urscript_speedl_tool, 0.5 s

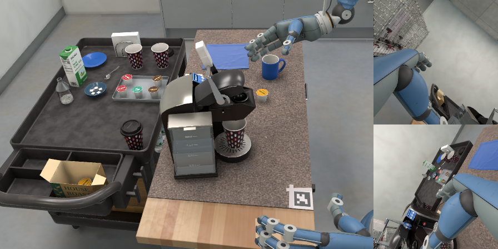R 224 836 1317, -71 19 -68, -60 34 72, 154, tips 26 -17 196, 37 167 199, 7 168 200, -22 168 194. L 190 830 585, -51 16 84, 84 27 46, 154, tips 27 46 178, 37 -192 181, 7 -192 183, -22 -193 177. Camera 1156, -7 67 74, 99 10 0

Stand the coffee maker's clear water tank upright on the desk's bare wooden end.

speedl(in_tool([-0.023, -0.055, 0.023, 0.06, -0.39, -0.45]), a=5) # right
rq_move(0) # right
set_thumb([0.000, 0.000, 0.000]) # right
set_index([0.000, 0.000, 0.000]) # right
set_middle([0.000, 0.000, 0.000]) # right
set_ring([0.000, 0.000, 0.000]) # right
speedl(in_tool([0.000, -0.025, 0.142, -0.10, 0.02, 0.00]), a=5) # left
rq_move(0) # left
set_thumb([0.000, -0.018, 0.008]) # left
set_index([0.000, 0.020, 0.014]) # left
set_middle([0.000, 0.019, 0.014]) # left
set_ring([0.000, 0.019, 0.014]) # left
